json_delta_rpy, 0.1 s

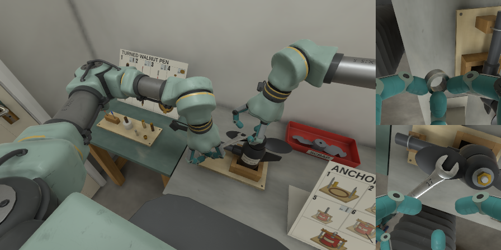R 486 4 273, -7 15 -99, -22 -97 -13, 44, tips 0 -30 132, 26 15 133, -26 15 133. L 374 96 233, 9 -18 -98, 89 45 0, 10, tips 0 20 132, 16 -11 132, 0 0 121. Base. Head 25 48. Camera 98 34 689, 60 28 -75, 42 -91 0

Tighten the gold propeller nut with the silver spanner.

{"right": {"position": {"x": -0.6, "y": 6.7, "z": -7.3}, "rotation": {"roll": -3.5, "pitch": 2.6, "yaw": -3.8}}, "left": {"position": {"x": 0.0, "y": 0.3, "z": 0.0}, "grip": 0.00}}
